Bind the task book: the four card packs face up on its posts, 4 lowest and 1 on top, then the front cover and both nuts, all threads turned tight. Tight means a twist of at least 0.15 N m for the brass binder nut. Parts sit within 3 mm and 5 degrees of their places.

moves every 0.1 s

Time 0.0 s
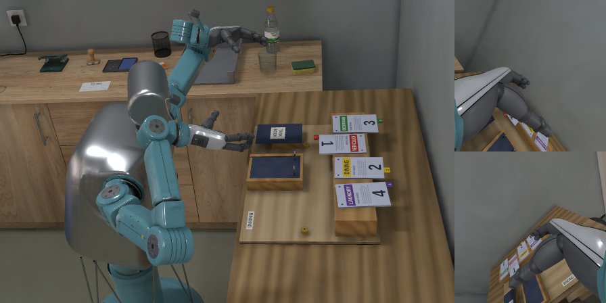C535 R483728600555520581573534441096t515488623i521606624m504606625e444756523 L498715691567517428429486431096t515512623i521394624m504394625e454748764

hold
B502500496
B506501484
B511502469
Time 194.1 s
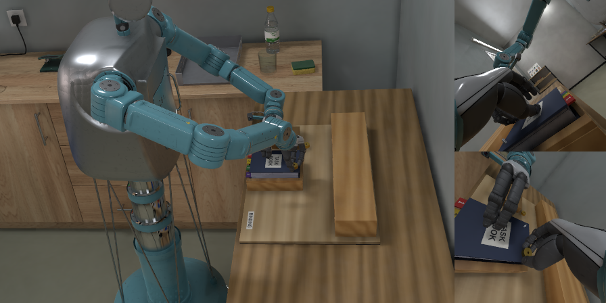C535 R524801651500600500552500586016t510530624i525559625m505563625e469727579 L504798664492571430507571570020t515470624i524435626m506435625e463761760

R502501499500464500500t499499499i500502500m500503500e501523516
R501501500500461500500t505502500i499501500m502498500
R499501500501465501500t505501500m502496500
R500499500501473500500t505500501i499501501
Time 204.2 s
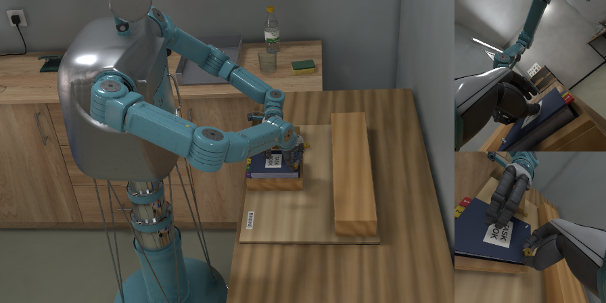C535 R524801651500600500551500586012t510532624i524556625m507562625e468730579 L504799665492571430508571570018t515468624i524435626m506435625e463762760

R502499501500527500500t511525491m499486494 Lt498513502
R503499500500518500500t513526490i498490496m498485493 Lt498514502
Rt513526490
R502499500500502500500t513526490i497490496m499485493 Lt498515502
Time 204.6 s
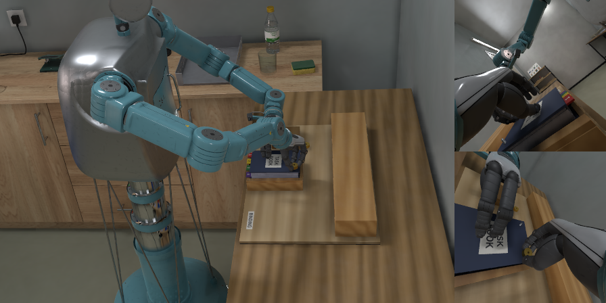C535 R524801651500600500571500570011t510532624i525556625m505561625e468729578 L504799664492571430507571570019t515469624i524435626m506435625e463761760

hold
hold
R503500499500496500500t510520493i498492497m500489495 L500499501t497515502
R503500498500490500500t503507499i499497499m500496499 L500494501t497516502
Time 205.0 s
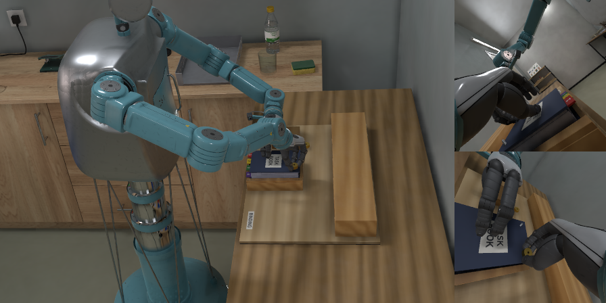C535 R524801651500600500568500573012t512532624i524557625m506561625e468729578 L504798664492571430507571570023t514473625i524435626m506435625e463761760

R503500498500481500500t499500500i501500500m500501500 L501495501
R503500499499473500500t499499500i500501500m500502500 Lt499509501
R503500499499469500500t499499500i500501500m500503500 Lt500505500
R502500499500464500500t499498499i499502499m500503500e502520518 Lt500503500
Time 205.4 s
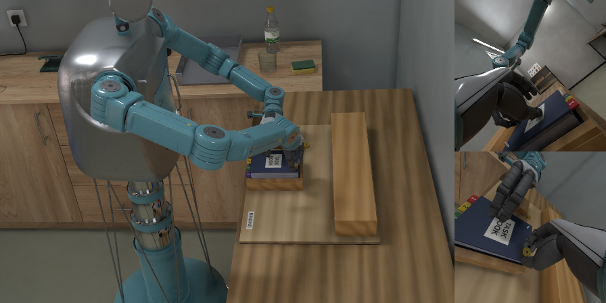C535 R525800651500600499536501593018t511529624i525560626m506563625e469729580 L504797665492571430507571571029t514479625i524435626m506435625e463761761

R501501500500461500500t500495499i500506499m500506500 Lt500502500
R500501500501465501500t502493500i500510499m500506500 L500501500t500501500
R499500501501473501500t503496500i499510499 Lt500499500
R499500501501484500500t503498501i499506500m501502500 Lt500498500
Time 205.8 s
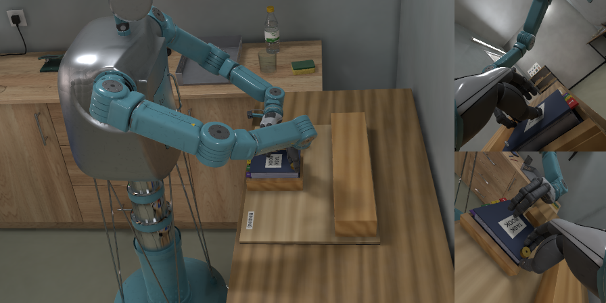C535 R525801651500600501491499600031t513524624i525570624m506569625e471735591 L504797665492571430507570571027t514478625i524435626m506435625e463761761

Ri499501501 Lt500497500
Lt500496500
Rt501501500 Lt501495499
hold
hold
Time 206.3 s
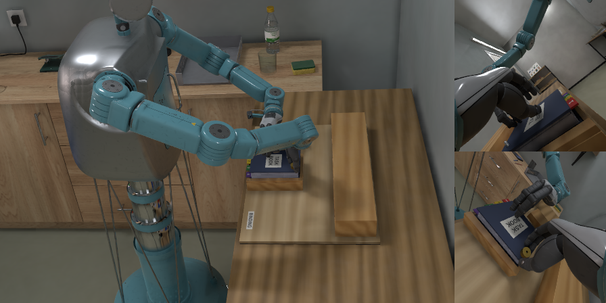C535 R525801651500600501489499599031t514524624i524570626m507569625e472735592 L504797665492571430507570571022t515472625i524435626m506435625e463761761

R499500499 L500504500
Rt500503500i500496500m500497500 L500507500
R499500499t500505500i500494500m500495500 L500508500
R499500500i500494500m500495500 L500507500
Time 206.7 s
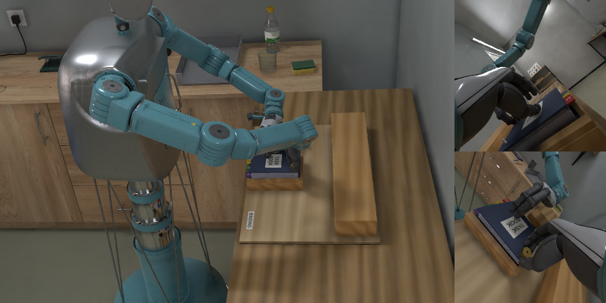C535 R524801651500600501489499599026t515526624i524567626m506567625e472735592 L504799665492571430507571570019t516470624i524435626m506435625e463761760

Rt500505500i500494500m500495500
Rt500504500i500494500m500495500 Lt499504501
Rt500502500i500494500m500495500 Lt499506502
R500500500500501500500t500499500i500498500m500495500
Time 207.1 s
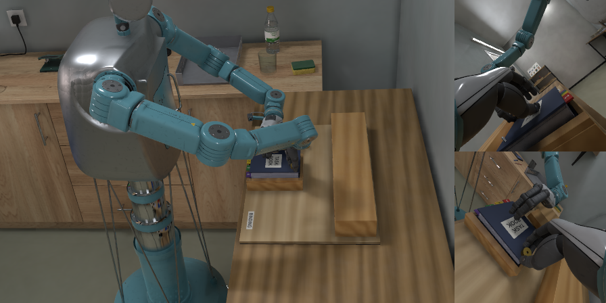C535 R524801651500600501489499599017t515529625i524561626m507562626e472735592 L504799665492571430507571570017t516467623i524435626m506435625e463762759

R500500500500505500500t501510497i499495498m500496498 Lt499507502
R500501499499510500500t503521493i498491496m499493496 Lt499508502
R501501499499518500500t503526491i498489496m499491495 Lt499509502
R501500500500525500500t503520494i498491497m499492496 Lt498510502
